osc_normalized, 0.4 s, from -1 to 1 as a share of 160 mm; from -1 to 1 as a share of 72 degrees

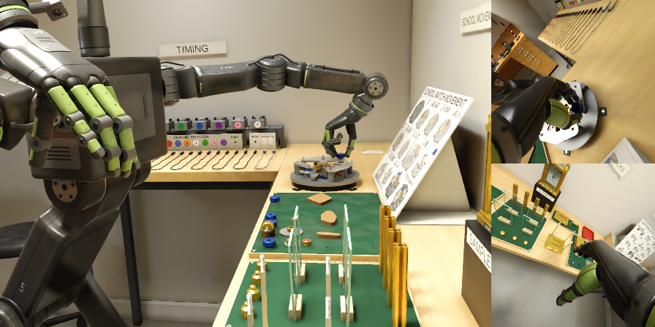R 350 -458 254, 0 0 -100, 100 0 0, 96, tips 15 -12 123, 21 106 124, 4 106 125, -13 107 122, -28 104 102. L 459 513 69, 0 0 -100, 99 -12 0, 24, tips 15 -27 124, 24 -66 125, 6 -67 125, -10 -41 66, -21 -40 59. Base. Camera 683 -835 344, -36 91 -21, 93 35 -5

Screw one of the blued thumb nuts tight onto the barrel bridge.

[-0.001, 0.000, 0.000, 0.000, 0.000, 0.000, -1.00, 0.000, 0.000, 0.000, 0.000, 0.000, 0.000, 0.000, 0.000, 0.000, 0.000, 0.000, 0.000, 0.000, 0.000, 0.000, -0.004, 0.000, 0.001, 0.000, 0.000, -0.003, 0.68, 0.000, -0.019, 0.000, 0.000, 0.034, -0.001, 0.000, 0.032, 0.000, 0.000, 0.000, 0.000, 0.000, 0.000, 0.000, 0.000, 0.000, 0.000]
